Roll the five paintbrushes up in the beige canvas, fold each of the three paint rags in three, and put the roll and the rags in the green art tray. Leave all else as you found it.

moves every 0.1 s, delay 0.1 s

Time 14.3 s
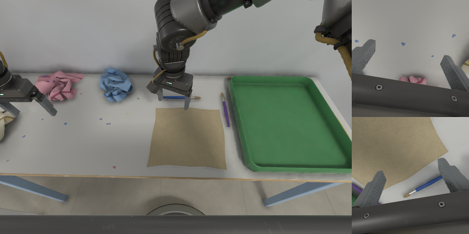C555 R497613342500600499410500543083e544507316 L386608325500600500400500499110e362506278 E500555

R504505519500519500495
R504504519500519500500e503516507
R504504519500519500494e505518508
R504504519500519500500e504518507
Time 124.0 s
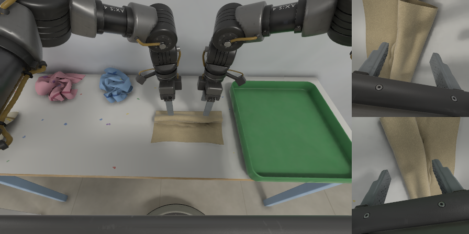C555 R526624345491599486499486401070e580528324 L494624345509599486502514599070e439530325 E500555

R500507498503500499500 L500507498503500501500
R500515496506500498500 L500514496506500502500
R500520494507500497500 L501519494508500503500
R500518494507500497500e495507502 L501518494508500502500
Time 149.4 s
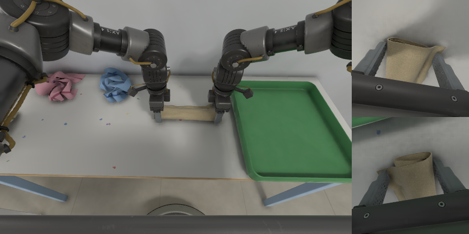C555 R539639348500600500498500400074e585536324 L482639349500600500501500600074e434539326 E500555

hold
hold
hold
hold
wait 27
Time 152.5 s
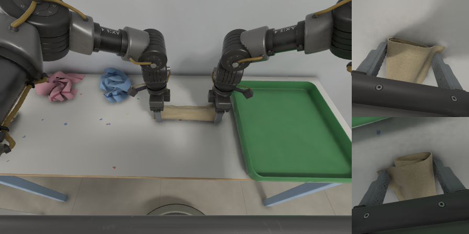C555 R539639348500600500498500400074e585536324 L482639349500600500501500600074e434539326 E500555

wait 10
R500500500500500500496 L500500500500500500496
L500500499
R500500500500500500496
hold
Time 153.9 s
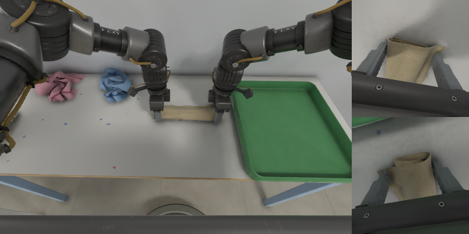C555 R539639348500600500498500400067e585536324 L482639349500600500501500600074e434539326 E500555

R500500499500500500497
L500500500500500500496
hold
L500499500500500500497
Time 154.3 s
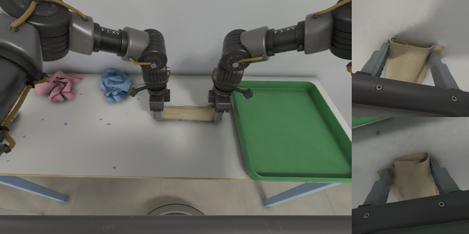C555 R539639348500600500498500400064e585536324 L482639349500600500501500600066e434539326 E500555

hold
hold
R500499500500500500496 L500500500500500500496
hold
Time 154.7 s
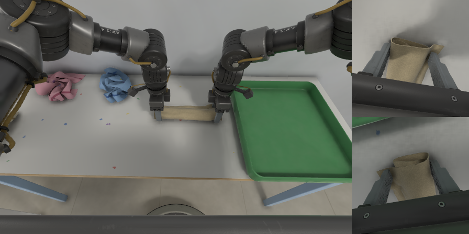C555 R539639348500600500498500400064e585536324 L482639349500600500501500600059e434538326 E500555

L500500499500500500497
R500500500500500500496 L500500499
hold
hold
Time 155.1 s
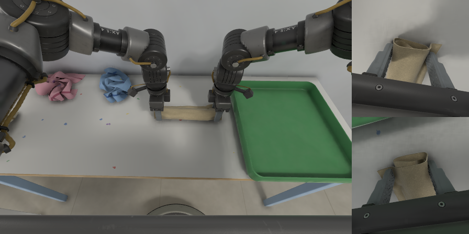C555 R539639348500600500498500400056e585536324 L482639349500600500501500600056e434539326 E500555

R499500500500500500496 L500500500500500500496
R499500499
R500500499500500500496 L500500500500500500496
hold
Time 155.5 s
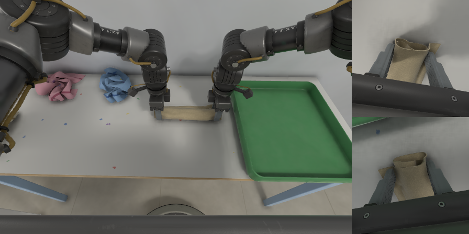C555 R539639348500600500498500400048e585536324 L482639349500600500501500600048e434539326 E500555

hold
hold
R500500500500500500496 L500500499500500500496
hold
R500500500500500500496 L500500499500500500496
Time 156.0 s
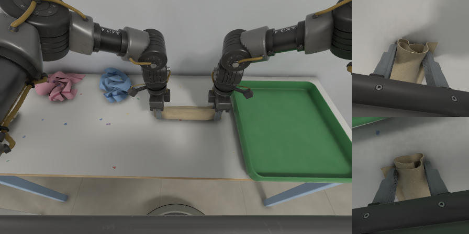C555 R539639348500600500498500400044e585536324 L482639349500600500501500600044e434539326 E500555

hold
hold
hold
R500500499500500500496 L500500500500500500496
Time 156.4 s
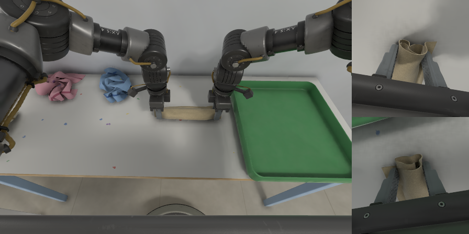C555 R539639348500600500498500400040e585536324 L482639349500600500501500600040e434539326 E500555

hold
R500500499500500500496 L500500500500500500496
hold
hold
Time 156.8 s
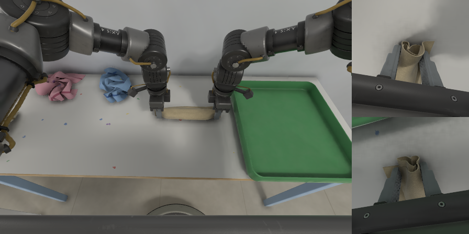C555 R539639348500600500498500400032e585536324 L482639349500600500501500600032e434539326 E500555

hold
R500500500500500500496 L500500500500500500496
hold
R500500500500500500496 L500500499500500500496
hold
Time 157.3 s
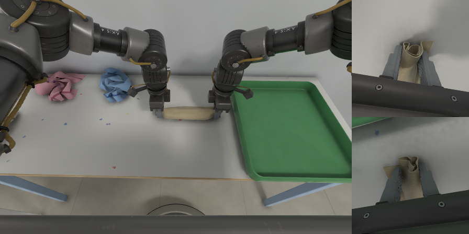C555 R539639348500600500498500400024e585536324 L482639349500600500501500600024e434539326 E500555

hold
hold
R500500500500500500496 L500500500500500500496
hold
R500499499500500500496 L500500500500500500496
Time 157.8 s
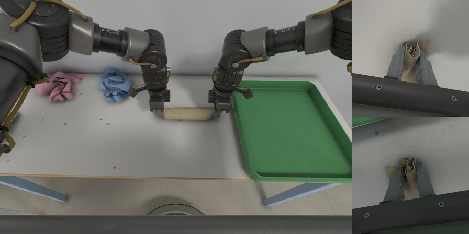C555 R539639348500600500498500400020e585536324 L482639349500600500501500600020e434539326 E500555

hold
hold
R500500500
hold
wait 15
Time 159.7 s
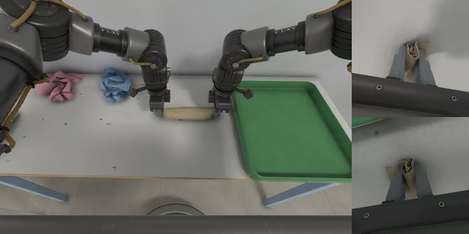C555 R539639348500600500498500400017e585536324 L482639349500600500501500600016e434539326 E500555

hold
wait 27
R500500500500500500496 L500499499501500500496
hold
R500500499500500500497 L500500499500500500500
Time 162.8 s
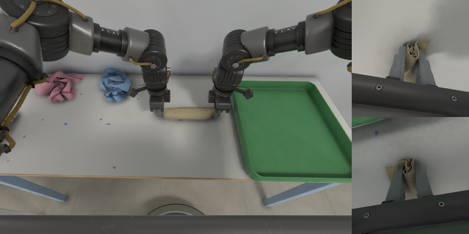C555 R539639348500600500498500400013e585536324 L482639349500600500501500600016e434539326 E500555

R500500499500500500497 L500500500499500500497
R500500500500500500497
L499500500500500500497
R500500500500500499503
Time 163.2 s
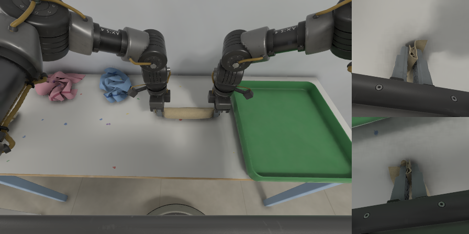C555 R539639348500600500498500400006e585536324 L482639349500600500501500600008e434539326 E500555

hold
hold
hold
R500500500500500500497
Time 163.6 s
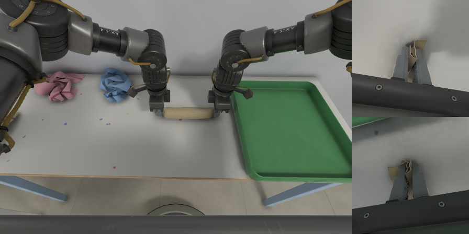C555 R539639348501600500498500400009e585536324 L482639349500600500501500600008e434539326 E500555

hold
hold
hold
hold
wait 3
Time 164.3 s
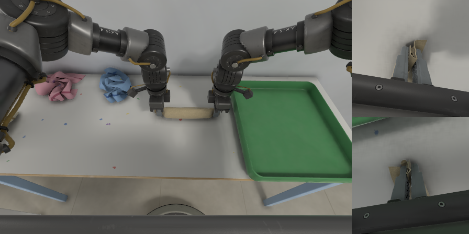C555 R539639348500600500498500400005e585536324 L482639349500600500501500600008e434539326 E500555

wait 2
R500497499499500500500 L500497499499500500500
R500494499497500500500 L500494499497500500500
R500492500496500500500 L500492500496500500500
R500491500495500500500 L500491500495500500500
R500491500496500500500 L500491500495500500500e506492499
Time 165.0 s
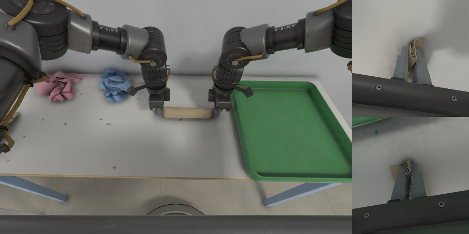C555 R539637348500600496498496400005e584534324 L482637348500600496501504600008e434537326 E500555

R500491500495500500500 L500491500495500501500
R500492500492500500500 L500492500493500501500
R500493500489500500500 L500493500490500501500
R500494500488500500500 L500494500487500500500
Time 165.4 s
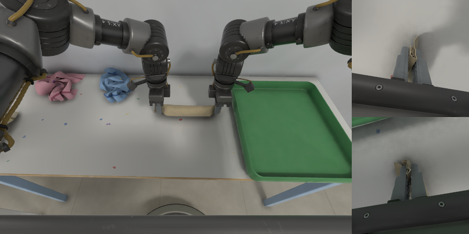C555 R539634348500599489498489401005e583533325 L482634348499599490501510599008e436535326 E500555

R500494500487500500500 L500494500487500500500
R501493499487500500500 L500493500487500500500
R500493499487500500500 L499493499487500501500
R500493499487500500500 L500493499487500501500
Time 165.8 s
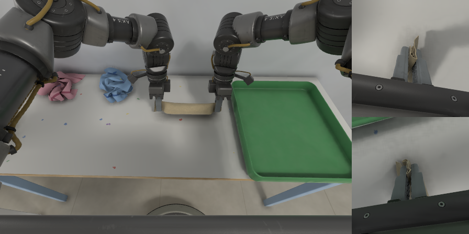C555 R539631347500596471498471404005e574534326 L482631349499596471501529596008e446537325 E500555

R500494500488500500500 L500494500488500500500
R500495501492500500500 L501495501492500500500
R500498500 L500498500497500500497
R500499499499500500500 L500499499
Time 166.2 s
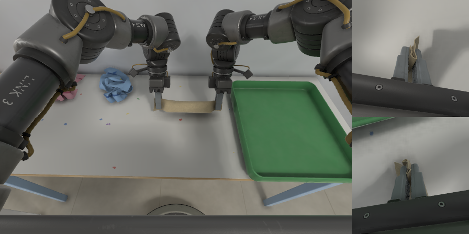C555 R539629347500591458498458409005e567536326 L482629348499591458501542591008e455540324 E500555

hold
hold
hold
hold
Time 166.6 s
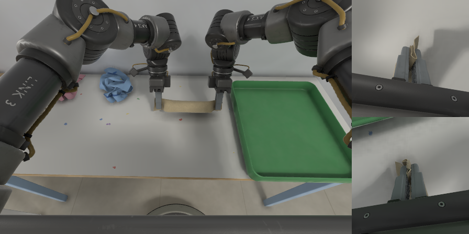C555 R539629347500591458498458409005e566536327 L482629348499591458501542591006e455540324 E500555

hold
R500502504501500500500 L500502503
R500505507 L500505507501500500500
R500507509501500500500 L500508510
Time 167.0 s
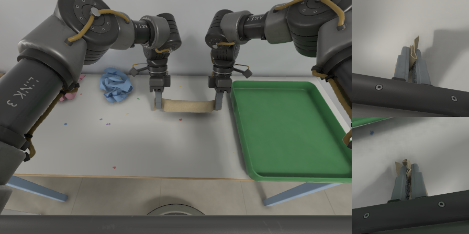C555 R539630349500591458498458409005e565537327 L482630350499591458501542591006e457541324 E500555

R501508510501500500500 L500508510501500500500
R501508510502500500500 L500508509501500500500
R500507509 L500507509502500500500
R500506509 L500507509
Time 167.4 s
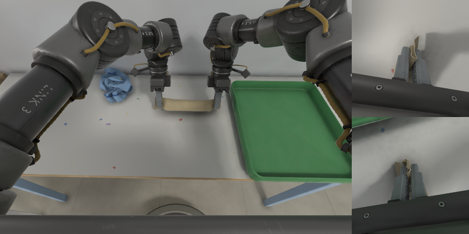C555 R539632352499592460498460408005e563539327 L482632353499591459501541591006e460544323 E500555

R500507510502500500500 L500507510502500500500
R500506511504500500500 L500506511504500500500
R501505512505500500500 L500504513506500500500
R501503512506500500500 L500503513506500500500
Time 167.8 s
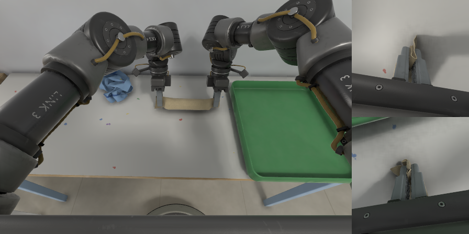C555 R539635357499593464498464407005e560542327 L482635358499593464501536593006e462547322 E500555

R500503512507500500500 L500503512506500500500
R500503513507500500500 L501503512507500500500
R500503513507500499505 L501503513507500500500
R500503513506500499500 L500503513507500500500
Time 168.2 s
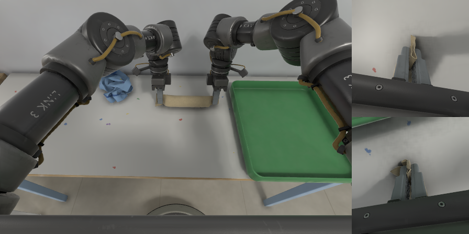C555 R539636362500596472498472404005e561542327 L482636363499596472501528596006e461548323 E500555

R500503513507500500500 L500504513507500500500
R501503515507500500500 L500503515508500500500
R501502517508500500500 L501502518508500500500
R501501519509500500500e504505499 L500501519508500500500
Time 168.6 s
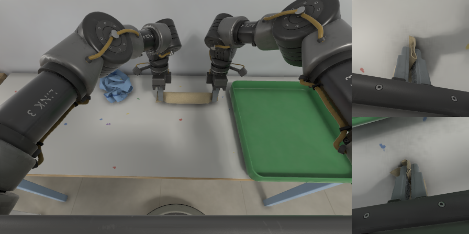C555 R539637367500598481498481402005e562542327 L482637368499598481501519598006e460548323 E500555

R501501519509500500500e506507499 L500501519508500500500
R501502518508500499500 L500501519509500500500
R500503518508500499500 L500503519509500500500
R500499520509500499500 L500499521509500499500
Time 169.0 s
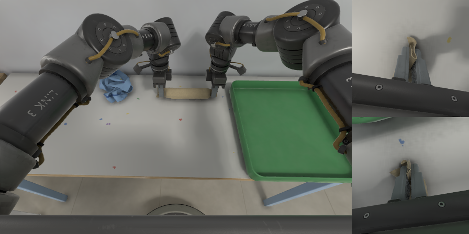C555 R539637375500600492498492400005e563544327 L482637376499600493501507600006e460548323 E500555

R500501519509500500500 L500501519508500499500
R501502519509500500500 L501501519508500500500
R501502518508500500500 L501501517508500500500
R501501512 L501501512506500500500
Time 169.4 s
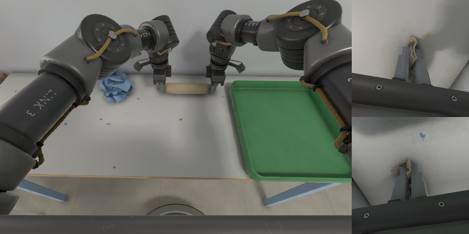C555 R539638382500600503498503400005e564545327 L483638383500600503501497600006e460550323 E500555

R500500506503500500500
hold
hold
hold
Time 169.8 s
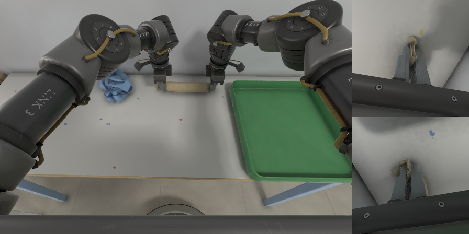C555 R539638383500600506498506400005e565545327 L483638384500600506501494600006e459549324 E500555

hold
hold
R501500500500500500511 L500501500500500500510
hold
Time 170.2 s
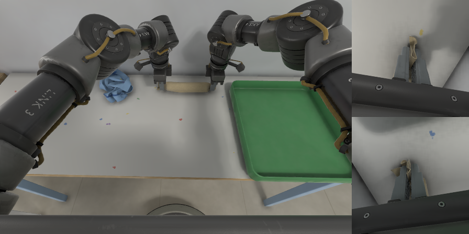C555 R539638383500600506498506400007e565545327 L483638384500600506501494600006e459549324 E500555

hold
L500499500
R499500499500500500516 L500499500500500500516
hold
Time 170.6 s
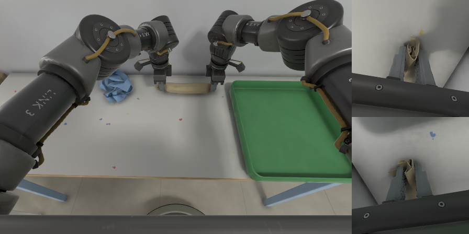C555 R540638383500600506498506400030e565545327 L483638384500600506501494600030e459549323 E500555

hold
hold
R500499500500500500517 L500500500500500500517
hold
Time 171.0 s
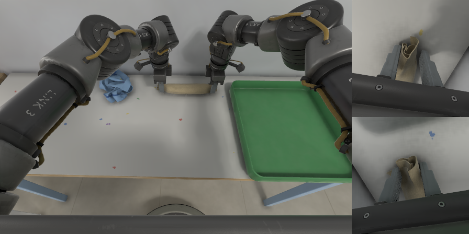C555 R539638383500600506498506400046e565545327 L483638384500600506501494600046e459550323 E500555

hold
L500499499
R500500500500500500516 L500499499500500500516
L499499500
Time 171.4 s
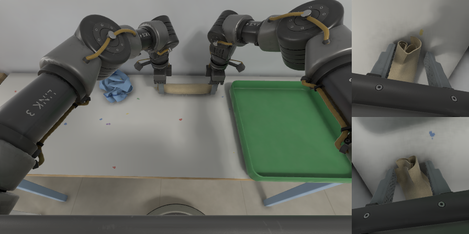C555 R539638383500600506498506400063e565545327 L483638384500600506501494600063e459549323 E500555

hold
hold
R500494499 L500495499
R500485498501500499500 L500485498501500500500
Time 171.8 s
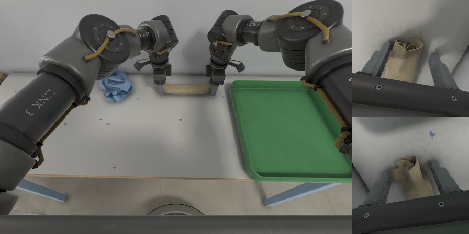C555 R539637383500600505498505400065e565544327 L482637384500600505501495600065e459549323 E500555

R500476497502500499503 L500476497502500500503
R499473496 L500472496
R500473496501500500505 L500473495501500500505
R500474496501500500500 L500474496501500500500
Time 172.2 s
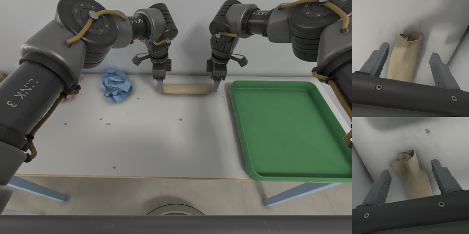C555 R539628382501600508498508400070e569537327 L483628383500600508501492600070e454540325 E500555

R500479497 L500479498
R500489498501500500500 L500488498501500500500
R500497499
hold
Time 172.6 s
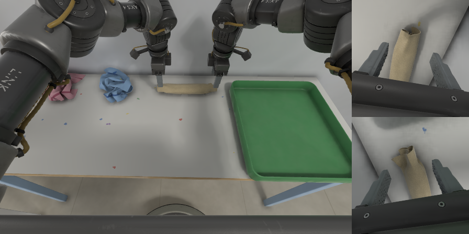C555 R540622381501600509498509400070e571533326 L483622382500600509501491600070e451535325 E500555

L500501501
L497499500
L484490497
L470480495
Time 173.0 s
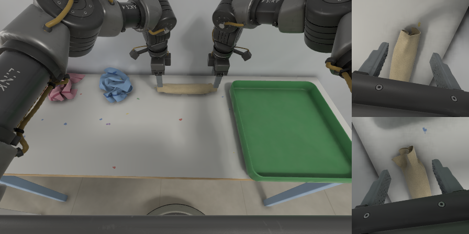C555 R539623381501600509498509400070e571533326 L482622382500600509501491600070e451535324 E500555

L460475493
L458475493500500500496
L456481494
L455488496499500500496
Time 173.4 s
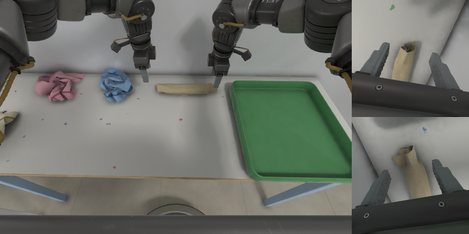C555 R540622381501600509498509400070e571533326 L467613380500600510501490600066e435527324 E500555

L452493497
L451494498499500500496
L451494498
L452493498500500500496
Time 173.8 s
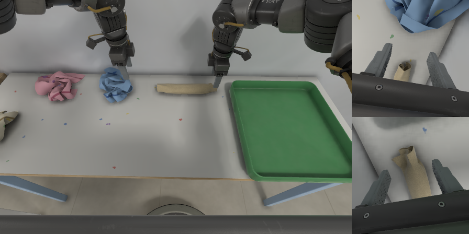C555 R540623381501600509498509400070e571533326 L446610378500600509501491600059e416522321 E500555

L452494497
L455494497500500500496
L470496498
L487498499
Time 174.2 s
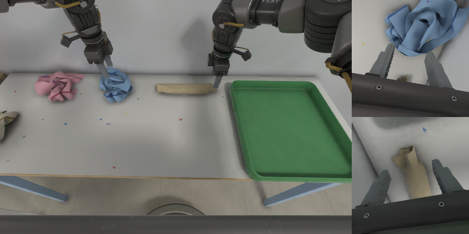C555 R539623381501600509498509400070e571533326 L431608377500600509501491600051e405521318 E500555

hold
hold
hold
L502502500500493500497
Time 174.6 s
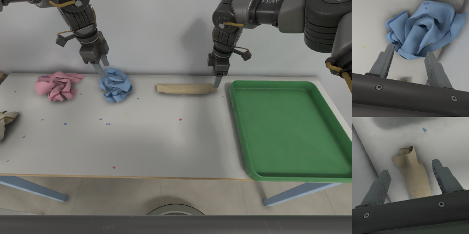C555 R539623381501600509498509400070e571533326 L429607377500600509501491600051e403521317 E500555

L504505500499485500496
L506507500499480499500
L506506500499480499500
L506506499499480499500
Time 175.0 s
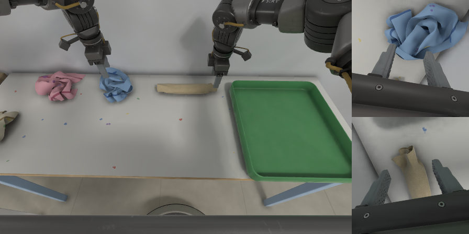C555 R539623381501600509498509400070e571533326 L431610377499600508478492597047e405524319 E500555

L505506499499480499497
L506506499499480499500
L506506500499480499500
L506507499499480499500
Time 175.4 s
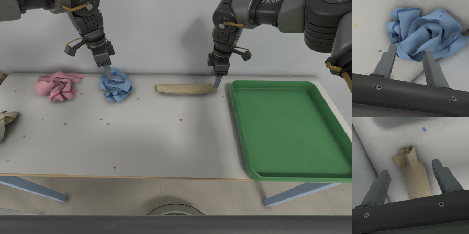C555 R539623381501600509498509400070e571533326 L433612377499600506456494590044e406526320 E500555

L505506500499480499497
L505506499499480500500e507505503
L506506499499480500500e508504503
L506506499499480499500e506502502
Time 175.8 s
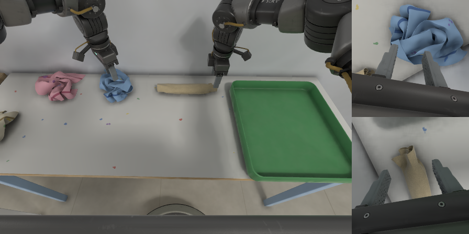C555 R539623381501600509498509400070e571533326 L435615377498600504431495572041e410530322 E500555

L506506499499480499497e506503502
L505506500499480499500e506503502
L506507499499480499500
L506507499499480499500
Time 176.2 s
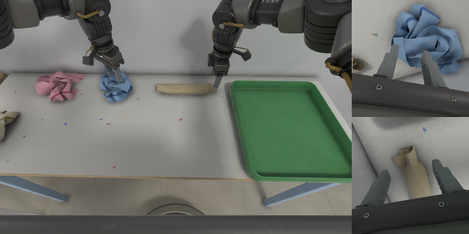C555 R539623381501600509498509400070e571533326 L437617377498600502416497554038e412531322 E500555

L506506499499480499497e505505502
L505506500499480499500e506504502
L505506500499480499500e506504502
L506506499499480499500e505506502
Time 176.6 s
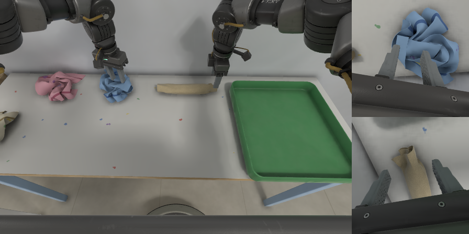C555 R539623381501600509498509400070e571533326 L439620377499600501404499529035e413533323 E500555

L506506499500482500500
L505510499500486500500
L503513500500491500500
L502516500500494500500
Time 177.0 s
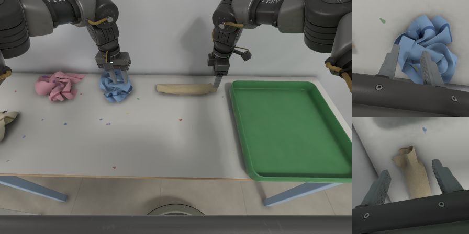C555 R539623381501600509498509400070e571533326 L441624376500600500400500506035e415537324 E500555

L501516500500496500500
L501515500500497500500
L501513500
L501512500
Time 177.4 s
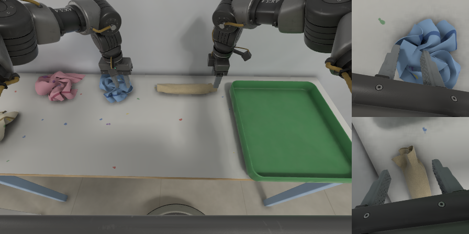C555 R539623381501600509498509400070e571533326 L442629376499600500400499501035e416540325 E500555

L500512500
L500513500
L500512500
L500508500500500500497
